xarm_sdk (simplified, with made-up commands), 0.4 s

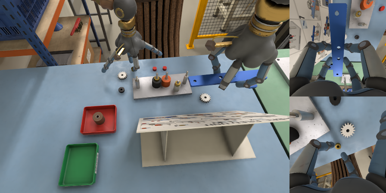R 406 -259 43, 0 0 -100, -99 -13 0, 37, tips 0 -28 179, 145 0 158, 0 28 179, -145 0 158. L 700 25 209, 0 0 -100, -79 -61 0, 55, tips 0 38 179, 37 -1 178, 1 -37 178, -37 1 178. Base. Camera 961 -308 630, -52 9 -85, 22 97 -3
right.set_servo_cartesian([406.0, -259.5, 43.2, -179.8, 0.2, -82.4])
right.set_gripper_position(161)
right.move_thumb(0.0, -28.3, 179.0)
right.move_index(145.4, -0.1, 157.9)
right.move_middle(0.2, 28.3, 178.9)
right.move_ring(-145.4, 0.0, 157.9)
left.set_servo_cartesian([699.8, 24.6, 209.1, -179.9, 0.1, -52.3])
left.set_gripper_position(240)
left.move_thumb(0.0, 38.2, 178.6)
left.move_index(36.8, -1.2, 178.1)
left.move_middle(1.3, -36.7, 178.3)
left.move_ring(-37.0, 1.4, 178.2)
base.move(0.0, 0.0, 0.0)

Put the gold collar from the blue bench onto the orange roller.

right.set_servo_cartesian([405.9, -260.7, 43.6, -179.8, 0.1, -82.5])
right.set_gripper_position(164)
right.move_thumb(0.0, -28.5, 179.1)
right.move_index(146.4, -0.1, 157.9)
right.move_middle(0.2, 29.0, 179.4)
right.move_ring(-145.9, 0.0, 157.4)
left.set_servo_cartesian([699.2, 24.2, 210.0, -179.9, 0.1, -52.3])
left.set_gripper_position(174)
left.move_thumb(1.0, 28.2, 174.6)
left.move_index(24.1, 7.8, 173.1)
left.move_middle(-7.7, -23.8, 172.6)
left.move_ring(-25.8, -7.5, 173.9)
base.move(0.1, -0.1, 0.0)
